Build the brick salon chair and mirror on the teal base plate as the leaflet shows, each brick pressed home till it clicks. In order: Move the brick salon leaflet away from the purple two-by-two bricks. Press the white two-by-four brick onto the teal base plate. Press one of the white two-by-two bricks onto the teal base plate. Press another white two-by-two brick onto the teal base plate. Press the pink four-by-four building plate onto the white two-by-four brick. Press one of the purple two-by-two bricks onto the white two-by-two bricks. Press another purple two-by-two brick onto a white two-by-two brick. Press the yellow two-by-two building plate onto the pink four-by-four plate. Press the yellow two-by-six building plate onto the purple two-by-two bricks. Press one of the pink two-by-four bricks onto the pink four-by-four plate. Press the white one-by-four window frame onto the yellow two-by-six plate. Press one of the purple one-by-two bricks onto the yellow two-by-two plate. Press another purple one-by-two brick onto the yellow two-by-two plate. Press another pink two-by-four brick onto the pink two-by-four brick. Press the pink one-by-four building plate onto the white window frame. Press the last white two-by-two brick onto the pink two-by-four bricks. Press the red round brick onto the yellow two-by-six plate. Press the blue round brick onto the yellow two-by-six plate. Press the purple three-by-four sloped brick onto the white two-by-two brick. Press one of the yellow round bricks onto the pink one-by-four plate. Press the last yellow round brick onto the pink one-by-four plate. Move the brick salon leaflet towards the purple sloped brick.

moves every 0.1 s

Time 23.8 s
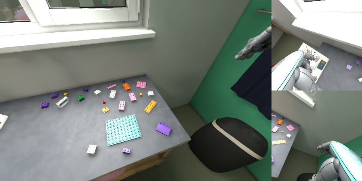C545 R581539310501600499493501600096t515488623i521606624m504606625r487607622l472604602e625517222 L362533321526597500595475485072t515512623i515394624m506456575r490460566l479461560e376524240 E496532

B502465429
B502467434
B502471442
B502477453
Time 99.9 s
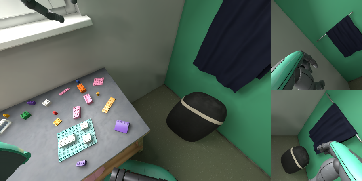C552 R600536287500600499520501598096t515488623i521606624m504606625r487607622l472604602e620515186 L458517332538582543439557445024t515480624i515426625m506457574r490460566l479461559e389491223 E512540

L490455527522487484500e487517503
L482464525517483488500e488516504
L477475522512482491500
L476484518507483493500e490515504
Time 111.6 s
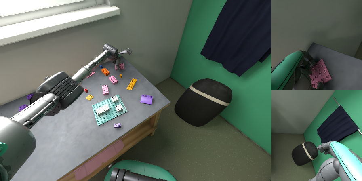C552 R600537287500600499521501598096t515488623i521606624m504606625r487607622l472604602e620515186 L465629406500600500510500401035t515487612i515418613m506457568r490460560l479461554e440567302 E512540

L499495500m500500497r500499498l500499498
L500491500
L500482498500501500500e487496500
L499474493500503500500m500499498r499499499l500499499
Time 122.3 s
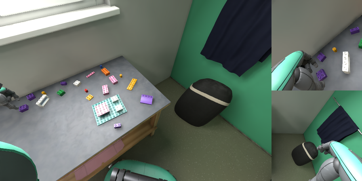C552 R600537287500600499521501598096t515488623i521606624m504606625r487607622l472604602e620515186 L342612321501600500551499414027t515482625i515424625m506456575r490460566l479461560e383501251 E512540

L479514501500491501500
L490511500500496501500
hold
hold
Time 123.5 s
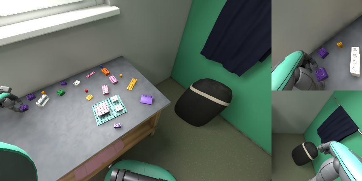C552 R600537287500600499520501598096t515488623i521606624m504606625r487607622l472604602e620515186 L338623322501600500557499418027t515482625i515424625m506456575r490460566l479461560e382508259 E512540

L500510500
hold
L500499500
Lt500496500i500502500
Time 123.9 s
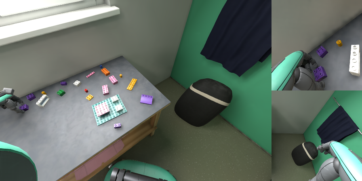C552 R600537287500600499521501598096t515488623i521606624m504606625r487607622l472604602e620515186 L338625322500600500557500418027t515482625i515424625m506456575r490460566l479461560e381510260 E512540

Lt500491500i500508500
Lt500487500i500511500
Lt500495500i500511500
Li500501500
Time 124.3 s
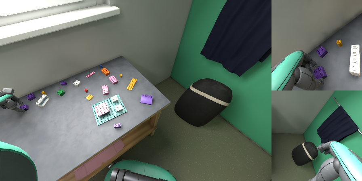C552 R600537287500600499521501598096t515488623i521606624m504606625r487607622l472604602e620515186 L338625322500600500557500418016t515475625i515432626m506456575r490460566l479461560e381510260 E512540

Lt501494498i501505498m500500499r500500499l500500499
Lt501486496i501510497m500500497r500500497l501500497
Lt501483495i502515496
Lt501485496m500500497r500500497l501499497
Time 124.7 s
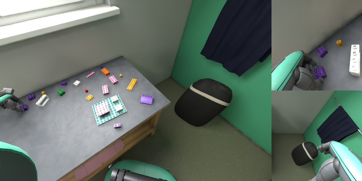C552 R600537287500600499521501598096t515488623i521606624m504606625r487607622l472604602e620515186 L338625322500600500557500418014t515473624i515431625m506456572r490460564l479461557e382510260 E512540

Lt501485496i502516496m500500497r500500497l501500498
Lm500500497r500500497l500500498
Lm500500497r500500497l500500498
hold
Lm500500497r500499497l500499498
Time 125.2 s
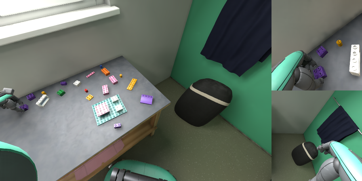C552 R600537287500600499521501598096t515488623i521606624m504606625r487607622l472604602e620515186 L338625322500600500557500418014t515473624i515432625m507456568r490460560l479460554e382510260 E512540

hold
Lm500500497l500499498e503498506
Lm500500497r499499498
Le506497511
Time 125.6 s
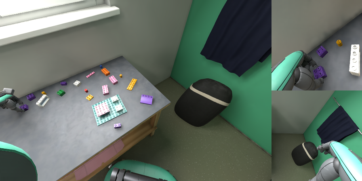C552 R600537287500600499521501598096t515488623i521606624m504606625r487607622l472604602e620515186 L338625322500600500557500418014t515473624i515432625m507456564r490459557l478459552e382510262 E512540

Le508496515
Le509497517
Lm500499499r500498499l500499499e511496518
L500499499e515498525
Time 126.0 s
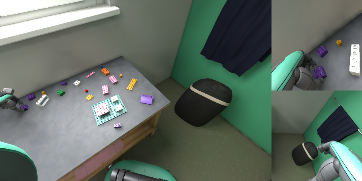C552 R600537287500600499521501598096t515488623i521606624m504606625r487607622l472604602e620515186 L338625322500600500557500418014t515473624i515432625m507455563r490457556l478458551e386508269 E512540

Le519499530
L500500500e521503532
Le523506532
Le526510533
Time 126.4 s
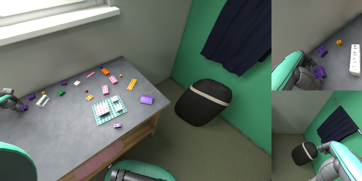C552 R600537287500600499521501598096t515488623i521606624m504606625r487607622l472604602e620515186 L338625322500600500557500418015t515473624i515432625m507455562r490457556l478458551e395509282 E512540

L500499500e528514533
Le529519532
Re501501500 L499499500e529523529
Le529527526
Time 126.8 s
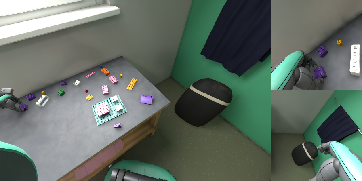C552 R600537287500600499521501598096t515488623i521606624m504606625r487607622l472604602e620516186 L338625322501600500557499418015t515473624i515432625m507455562r490457556l478458551e407517296 E512540

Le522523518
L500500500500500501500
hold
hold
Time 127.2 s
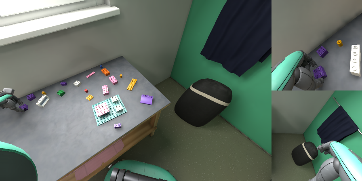C552 R600537287500600499521501598096t515488623i521606624m504606625r487607622l472604602e620516187 L338625322500600500557500418015t515473624i515432625m507455562r490457556l478458551e413524301 E512540

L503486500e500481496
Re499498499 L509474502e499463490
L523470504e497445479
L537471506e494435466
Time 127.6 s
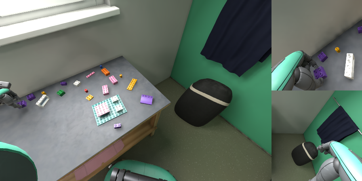C552 R600537287500600499521501598096t515488623i521606624m504606625r487607622l472604602e620515186 L345615323499600500557501418015t515473624i515432625m507455562r490457556l478458551e413509296 E512540

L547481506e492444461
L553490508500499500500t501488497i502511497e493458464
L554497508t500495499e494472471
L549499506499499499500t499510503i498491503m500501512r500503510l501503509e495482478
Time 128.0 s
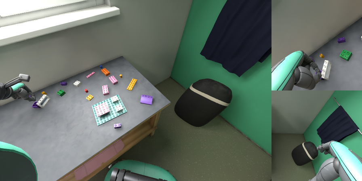C552 R600537287500600499521501598096t515488623i521606624m504606625r487607622l472604602e620516186 L367610326499600501558501419000t516458621i517446622m507455563r490457556l478458551e411490282 E512540

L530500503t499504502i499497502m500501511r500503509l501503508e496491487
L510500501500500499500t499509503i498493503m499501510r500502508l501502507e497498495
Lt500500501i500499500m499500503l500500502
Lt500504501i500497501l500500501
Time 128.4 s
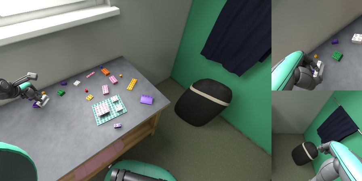C552 R600537287500600499520501598096t515488623i521606624m504606625r487607622l472604602e620516186 L372610327500600500558500419003t515466624i516439625m506457574r490460565l479461559e410488279 E512540

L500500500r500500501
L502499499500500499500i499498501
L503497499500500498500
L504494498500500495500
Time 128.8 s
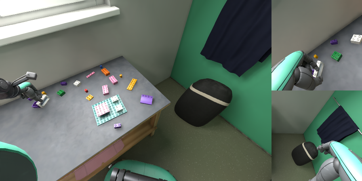C552 R600537287500600499521501598096t515488623i521606624m504606625r487607622l472604602e620516186 L373610327502600500558499419006t515468624i515437626m506457574r490460566l479461559e409487277 E512540

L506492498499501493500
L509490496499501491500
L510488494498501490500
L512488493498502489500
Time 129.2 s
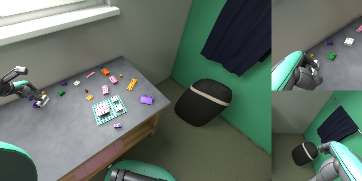C552 R600537287500600499521501598096t515488623i521606624m504606625r487607622l472604602e620516186 L378605325516599498556489418007t515468624i515437626m506457574r490460566l479461559e403484266 E512540

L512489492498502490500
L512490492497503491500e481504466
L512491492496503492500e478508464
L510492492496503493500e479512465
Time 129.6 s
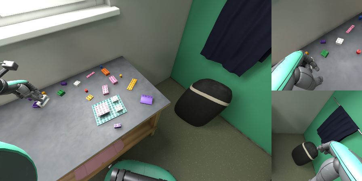C552 R600537287500600499521501598096t515488623i521606624m504606625r487607622l472604602e620516186 L383601321529596493551479417007t515468624i515437626m506457574r490460566l479461559e394486251 E512540

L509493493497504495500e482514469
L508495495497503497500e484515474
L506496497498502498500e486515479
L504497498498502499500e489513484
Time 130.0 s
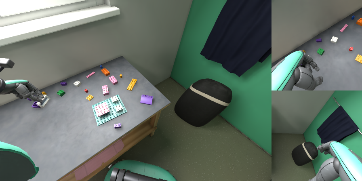C552 R600537287500600499521501598096t515488623i521606624m504606625r487607622l472604602e620516186 L387599319533594488547473416007t515468624i515437626m506457574r490460566l479461559e387492240 E512540

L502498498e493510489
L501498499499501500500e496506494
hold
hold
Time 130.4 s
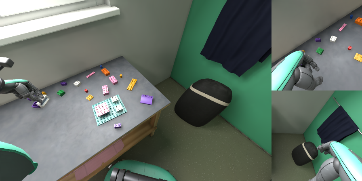C552 R600537287500600499521501598096t515488623i521606624m504606625r487607622l472604602e620516186 L387598318532594487545472415007t515468624i515437626m506457574r490460566l479461559e385494237 E512540

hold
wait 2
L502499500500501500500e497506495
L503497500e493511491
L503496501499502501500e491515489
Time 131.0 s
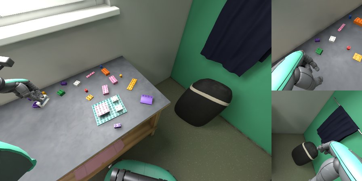C552 R600537287500600499521501598096t515488623i521606624m504606625r487607622l472604602e620516186 L388597318532594486544472415007t515468624i515437626m506457574r490460566l479461559e384497235 E512540

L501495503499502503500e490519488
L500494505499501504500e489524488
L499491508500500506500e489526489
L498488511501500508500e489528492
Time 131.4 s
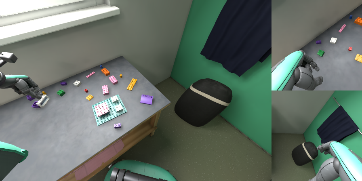C552 R600537287500600499521501598096t515488623i521606624m504606625r487607622l472604602e620515186 L387594321525596485545475414007t515468624i515437626m506457574r490460566l479461559e379506229 E512540

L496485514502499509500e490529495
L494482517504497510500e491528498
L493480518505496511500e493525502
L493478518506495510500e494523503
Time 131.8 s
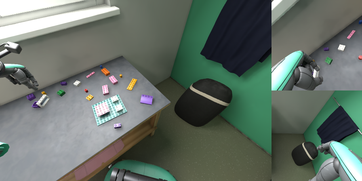C552 R600537287500600499521501598096t515488623i521606624m504606625r487607622l472604602e620515186 L384586328511599492552487416007t515468624i515437626m506457574r490460566l479461559e375518228 E512540

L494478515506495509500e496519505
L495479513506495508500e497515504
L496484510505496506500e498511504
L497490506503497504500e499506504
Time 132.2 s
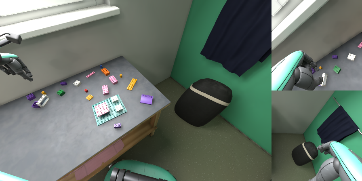C552 R600537287500600499520501598096t515488623i521606624m504606625r487607622l472604602e620516186 L381578334501600500559500419007t515468624i515437626m506457574r490460566l479461559e374525230 E512540

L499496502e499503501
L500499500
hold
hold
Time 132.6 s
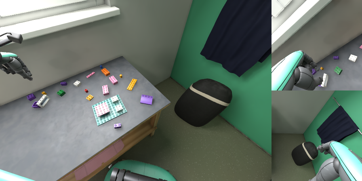C552 R600537287500600499521501598096t515488623i521606624m504606625r487607622l472604602e620516186 L381578334500600501559500419007t515468624i515437626m506457574r490460566l479461559e374526231 E512540

L493508498502504497500t500502500i500499500
L486517496504508493500t500507500i500493500
L479524493506511489500t500512500i500488500
L475528492507514486500t500512500i500488500
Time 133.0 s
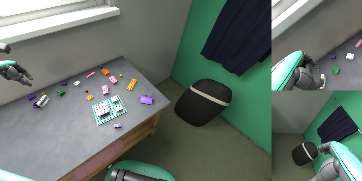C552 R600537287500600499520501598096t515488623i521606624m504606625r487607622l472604602e620516186 L375586332512599506548499412019t515477624i515429626m506457574r490460566l479461559e375525225 E512540

L471530492508516484500e501511487
L469531493508517483500e499526494
L469532493507516483500e497535506
L471534494505517483500e497538517
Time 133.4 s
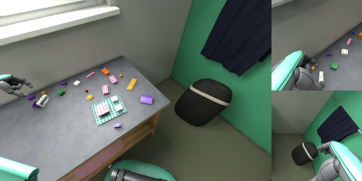C552 R600537287500600499520501598096t515488623i521606624m504606625r487607622l472604602e620516186 L363600329539592509525499403027t515482624i515424626m506457574r490460566l479461559e374534222 E512540

L474533495504517483500e497534529
Re501503501 L478533496503515484500e499525542
L483531497502511488500
L488524499502507494500
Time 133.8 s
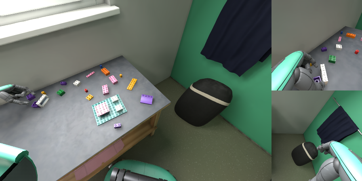C552 R600536287500600499521501598096t515488623i521606624m504606625r487607622l472604602e620516186 L356613327558581503505500400027t515483624i515424626m506457574r490460566l479461559e374545238 E512540

L492515497
L496505498500500500500
hold
hold
hold
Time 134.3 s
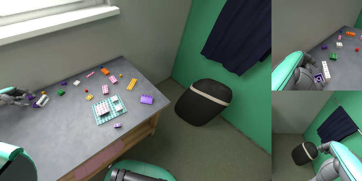C552 R600537287500600499521501598096t515488623i521606624m504606625r487607622l472604602e620516187 L354615327559581502504500400027t515483624i515424626m506457574r490460566l479461559e374545244 E512540

Le501507496
Le502512494
Le502512495
Le502513497
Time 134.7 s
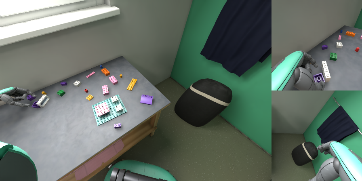C552 R600537287500600499521501598096t515488623i521606624m504606625r487607622l472604602e620516187 L354615327559581503504500400027t515483624i515424626m506457574r490460566l479461559e375549242 E512540

Le503515496
Le503514497
L499505499e506522499
L498514499e512533504
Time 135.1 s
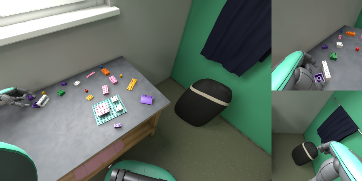C552 R600537287500600499521501598096t515488623i521606624m504606625r487607622l472604602e620516187 L354616327559581502504500400027t515483624i515424626m506457574r490460566l479461559e377557241 E512540

L500522498e512533508
L502519499e509521506
hold
L500501500
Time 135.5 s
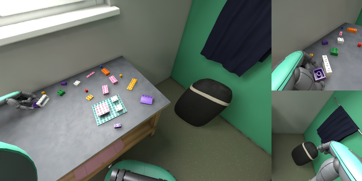C552 R600537287500600499521501598096t515488623i521606624m504606625r487607622l472604602e620516187 L354623326559581502504500400027t515483624i515424626m506457574r490460566l479461559e381566243 E512540

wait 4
L500499500
hold
L500499500
L500499500
hold
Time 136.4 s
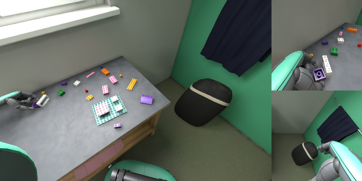C552 R600537287500600499521501598096t515488623i521606624m504606625r487607622l472604602e620516187 L354623326559581502504500400027t515483624i515424626m506457574r490460566l479461559e380566243 E512540

L500499500
L500496500
L501487501
L504478503500501500500
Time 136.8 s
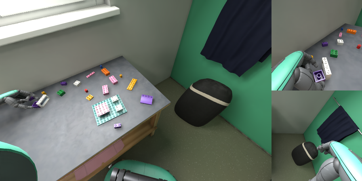C552 R600537287500600499521501598096t515488623i521606624m504606625r487607622l472604602e620516187 L354619327559581502504500400027t515483624i515424626m506457574r490460566l479461559e380566242 E512540

L516473510500503500500e493485492
L529474519500504500500e491477494
L539483526500505500500e491475503
L545492529500506500500e493475511
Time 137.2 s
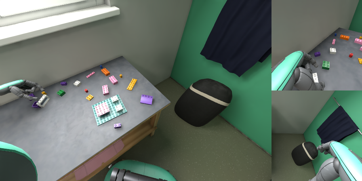C552 R600537287500600499521501598096t515488623i521606624m504606625r487607622l472604602e620516187 L368611336558581498497500400027t515483624i515424626m506457574r490460566l479461559e376557241 E512540

L546498530500506500500e493464521
L546500531501505500500e495458530
L547502531500505500500e501464536
L547501531500505500500
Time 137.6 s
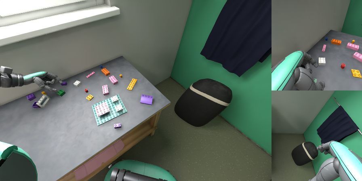C552 R600537287500600499521501598096t515488623i521606624m504606625r487607622l472604602e620516187 L388611349558581493488500401027t515483624i515424626m506457574r490460566l479461559e375542252 E512540

L546500531501505500500
L546500531501505500500e513489537
Re499498499 L545500531500505500500e514498533
L542500528500505500500e514505529
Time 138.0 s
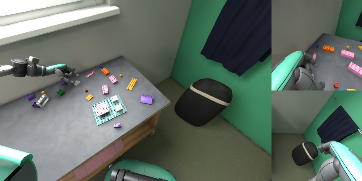C552 R600537287500600499520501598096t515488623i521606624m504606625r487607622l472604602e620516186 L406610361557581489481500402027t515483624i515424626m506457574r490460566l479461559e380536268 E512540

L534499522500504500500e513503524
L524500516500503500500e510505516
L513499509e505504508
Le501501501
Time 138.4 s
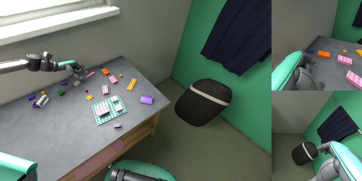C552 R600537287500600499520501598096t515488623i521606624m504606625r487607622l472604602e620515186 L417611368557581486477500403027t515483624i515424626m506457574r490460566l479461559e385538276 E512540

hold
hold
hold
L500500500
B498502504
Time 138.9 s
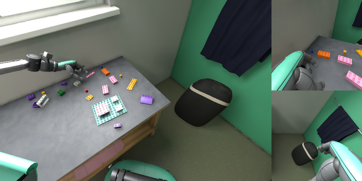C552 R600537287500600499521501598096t515488623i521606624m504606625r487607622l472604602e620516186 L417611368557581486477500403027t515483624i515424626m506457574r490460566l479461559e385538276 E512540

B493509516
B486519532
B479527546
B475532555
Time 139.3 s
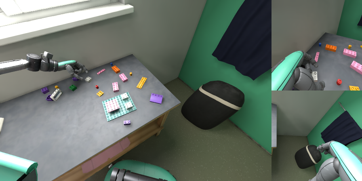C552 R600537287500600499520501598096t515488623i521606624m504606625r487607622l472604602e619515186 L417610368557581486477499403027t515483624i515424626m506457574r490460566l479461559e384538276 E512540

B474533557
B476531553
B480525544
B486517531
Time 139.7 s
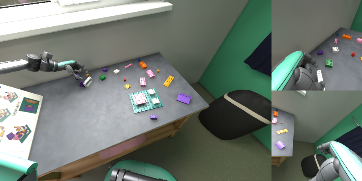C552 R600537287501600499521501598096t515488623i521606624m504606625r487607622l472604602e621516187 L417611368557581486477500403027t515483624i515424626m506457574r490460566l479461559e386538276 E512540

B494508514
hold
hold
hold
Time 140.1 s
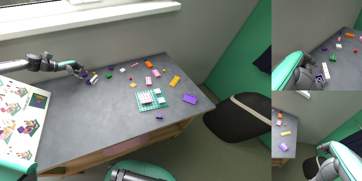C552 R600537287500600499521501598096t515488623i521606624m504606625r487607622l472604602e619515186 L417611368557581486477500403027t515483624i515424626m506457574r490460566l479461559e384538276 E512540

hold
hold
hold
hold
